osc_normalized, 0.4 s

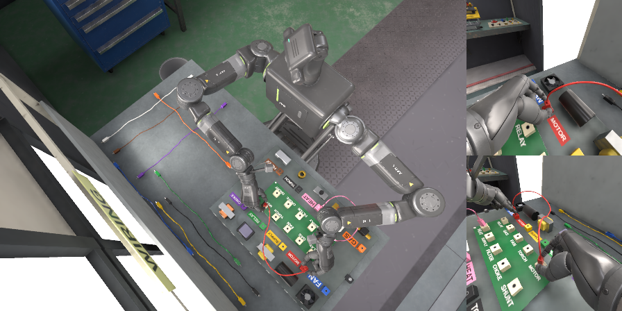R 432 187 69, -27 47 -84, 85 53 3, 10, tips 16 29 124, 15 63 125, 7 45 65, -10 42 58, -22 41 52. L 483 460 62, 57 -11 -82, -22 -97 -2, 8, tips 15 -31 124, 15 -63 126, 7 -45 64, -10 -42 58, -22 -40 53. Base. Camera 639 244 1169, -22 -25 -94, -72 69 -1

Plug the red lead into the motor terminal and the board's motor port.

[-0.016, 0.010, 0.071, -0.442, -0.225, -0.016, 0.79, 0.000, 0.000, 0.000, 0.002, -0.006, 0.001, -0.006, -0.014, 0.043, 0.001, -0.005, 0.033, 0.000, -0.009, 0.020, 0.013, -0.001, 0.069, 0.095, 0.539, 0.009, 0.80, 0.000, 0.000, 0.000, 0.000, -0.001, -0.006, 0.000, 0.009, 0.049, 0.001, 0.001, 0.027, 0.005, 0.005, 0.020, 0.000, 0.000, 0.000]
